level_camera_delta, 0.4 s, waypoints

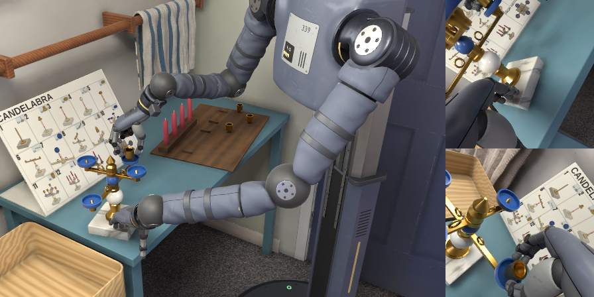R -249 699 1206, 1 100 1, -100 1 -7, 29, tips 15 24 124, 24 68 125, 6 68 125, -10 43 56, -22 42 51. L -212 846 1000, -17 98 8, 51 16 -84, 96, tips 15 12 123, 21 -106 124, 4 -106 125, -13 -107 122, -28 -104 102. Base. Camera 882, 1 49 87, 100 -3 0

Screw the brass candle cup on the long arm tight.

R500500499499398500502t500500500i500501500m500502500r500498505l501498505 L500500500500500500499t500500500i500501500m500500501 B500500500
